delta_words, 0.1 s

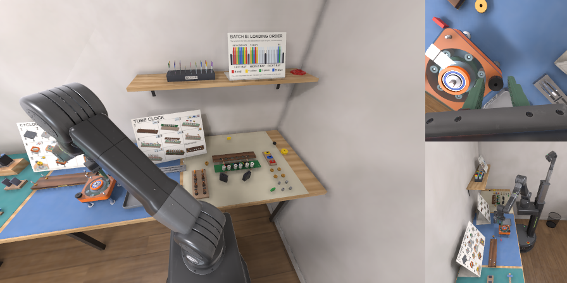R -529 610 445, -1 100 1, 52 0 86, 39. Base. Head -9 41. Camera 723, 0 66 75, 100 0 0

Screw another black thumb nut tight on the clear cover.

R down 1 ccw 15 B500500500
